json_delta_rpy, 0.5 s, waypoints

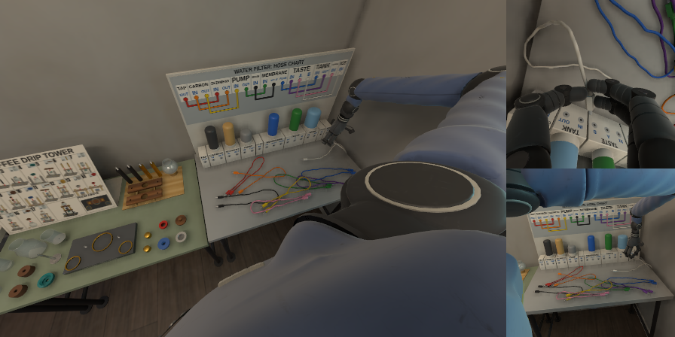R 514 -908 135, 7 2 -100, -16 99 1, 4, tips 0 -17 159, 15 4 159, -15 16 161. Base. Head -34 52. Camera 115 -55 906, 51 -35 -79, -57 -82 0

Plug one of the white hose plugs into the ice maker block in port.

{"arm": {"position": {"x": 12.3, "y": -111.9, "z": -51.6}, "rotation": {"roll": -0.3, "pitch": -0.1, "yaw": -29.7}, "grip": 0.00, "thumb": {"thumb_x": 0.0, "thumb_y": 14.3, "thumb_z": -8.1}, "index": {"index_x": 0.0, "index_y": -9.6, "index_z": -5.8}, "middle": {"middle_x": 0.0, "middle_y": -15.0, "middle_z": -7.4}}}
